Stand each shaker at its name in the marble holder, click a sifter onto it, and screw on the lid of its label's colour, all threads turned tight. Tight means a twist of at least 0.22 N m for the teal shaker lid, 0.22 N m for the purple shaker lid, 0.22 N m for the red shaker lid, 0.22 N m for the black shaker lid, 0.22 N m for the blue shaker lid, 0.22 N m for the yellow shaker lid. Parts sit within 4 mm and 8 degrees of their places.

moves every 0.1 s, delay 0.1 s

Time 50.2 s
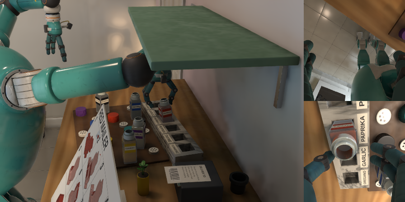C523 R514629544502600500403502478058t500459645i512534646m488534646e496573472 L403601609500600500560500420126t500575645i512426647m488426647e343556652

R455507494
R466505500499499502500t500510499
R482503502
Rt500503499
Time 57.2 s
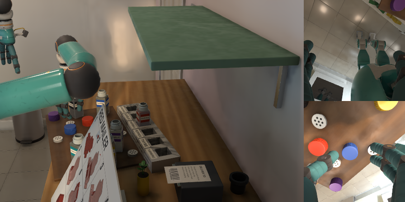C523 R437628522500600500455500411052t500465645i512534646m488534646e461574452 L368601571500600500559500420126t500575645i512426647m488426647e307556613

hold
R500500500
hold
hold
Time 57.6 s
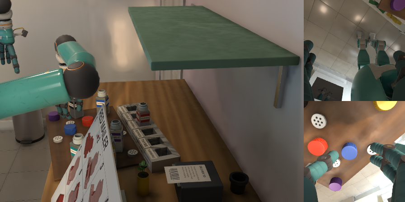C523 R437628522500600500455500411052t500465645i512534646m488534646e461574452 L367601570500600500559500420126t500575645i512426647m488426647e307556613

hold
R489501499500492500500t500492500i500508500m500508500
R477503498500484500500t500484500i500516500m500516500
R465504497500477500500t500477500i500523500m500523500
R458505496500472500500t500475500i500525500m500525500
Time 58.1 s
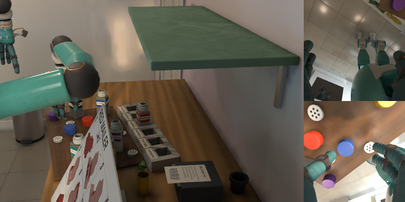C523 R432628521501600500466500406066t500458646i512541647m488541647e461574453 L367601570500600500559500420126t500575645i512426647m488426647e307556613

R456506495500470501500t500483500i500520500m500520500
R459508496499471501500t500488500
R468512497499477500500t500493500
R478515498500485500500
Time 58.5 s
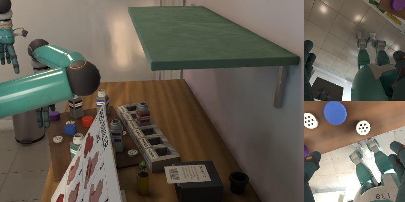C523 R413631520500600500509500400116t500433646i512567647m488567647e460576462 L367601570500600500559500420126t500575645i512426647m488426647e307556613

R487518498500491501500t500500499e499508509
R494518499500496501500
R498511500t500501500
hold
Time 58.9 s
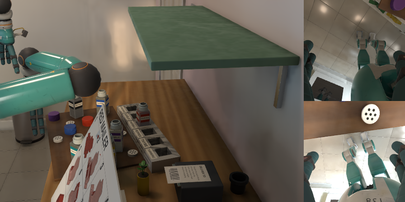C523 R407638519500600500525500403120t500431645i512568647m488568647e459579467 L367601570500600500559500420126t500575645i512426647m488426647e307556613

R500500500500500500500
hold
R500502500
R501508500
R501516500
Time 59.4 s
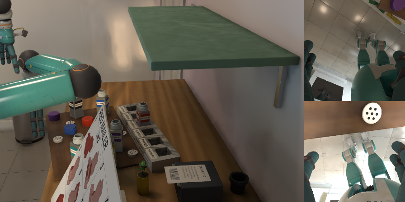C523 R406640519500600500525500403120t500431646i512568647m488568647e459580467 L367601570500600500559500420126t500575645i512426647m488426647e307556613

R500522501
R501523501
R505518502
R508510503
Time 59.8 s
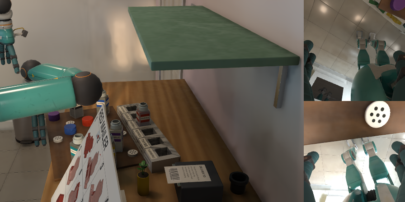C523 R407649519500600500525500403120t500431646i512568647m488568647e460586468 L367601570500600500559500420126t500575645i512426647m488426647e307556613

R508504503
R508501504
R511500505500501500500
R515500507501502499500
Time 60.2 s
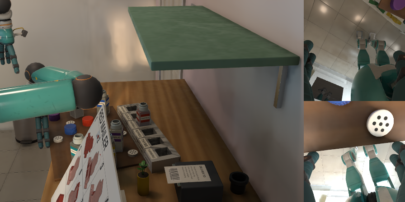C523 R410651520500600499525500403120t500431646i512568647m488568647e460588466 L367600570500600500559500420126t500575645i512426647m488426647e307556613

R517500508501503499500
R516500507500502500500
R516500507500502500500t500500499
R516500507
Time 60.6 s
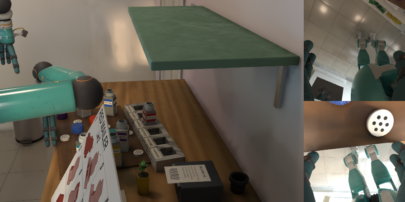C523 R416651523500600500522500402120t500431646i512568647m488568647e461588465 L367601570500600500559500420126t500575645i512426647m488426647e307556613

R516500507500502499500
R516500507
R516500507501502500500e501496495
R516500507501502500500
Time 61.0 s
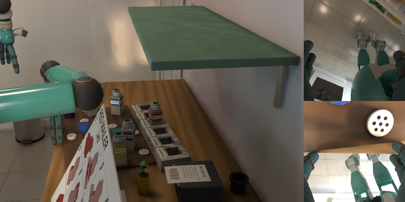C523 R421651526500600499519499402120t500431645i512568647m488568647e461588464 L367601570500600500559500420126t500575645i512426647m488426647e307556613

R515500506i500499500
R513500505500501499500
R509500503t500499501
hold
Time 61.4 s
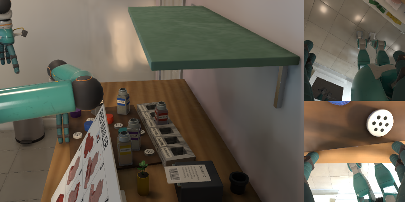C523 R427651528500600499517499401120t500431645i512568647m488568647e461587463 L367601570500600500559500420126t500575645i512426647m488426647e307556613

hold
hold
R506500503500500500500
R511501505500501500500
R516501507500502500500
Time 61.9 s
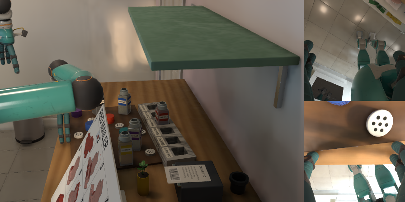C523 R427651529500600500516500401121t500430646i512568647m488568647e461587463 L367601570500600500559500420126t500575645i512426647m488426647e307556613

R519501507500502500500
R520501508500502500500t500500499
R519501508501502499500t500501499
R519501508501502499500i500501500
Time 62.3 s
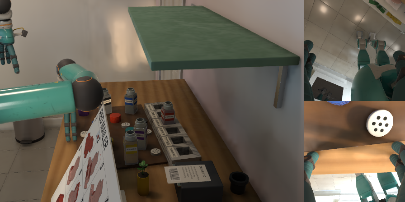C523 R434651531499600499513500401121t500430646i512568646m488568647e461587463 L367601570500600500559500420126t500575645i512426647m488426647e307556613

R519501508500502500500i500500499
R520501508500502500500i500499500
R519501507
R517501506501501499500i500499501
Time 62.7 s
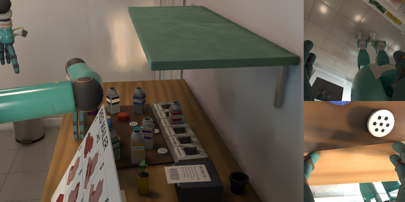C523 R441651535500600499510500400120t500431645i512569646m488568647e461588464 L367601570500600500559500420126t500575645i512426647m488426647e307556613

R514500505501501500500
R509500503500501500500
Rt500499501i500498501
hold
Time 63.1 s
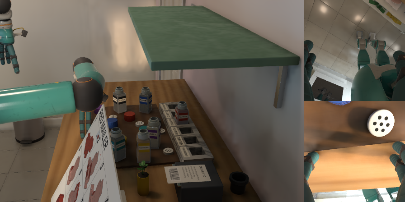C523 R446651536500600500508500400120t500431645i512569646m488568647e461588464 L367601570500600500559500420126t500575645i512426647m488426647e307556613

Ri500498501
Ri500498501
hold
Rt500503500i500495501m500496500
R498497500t500511500i500488500m500488500
R495492500500500500500
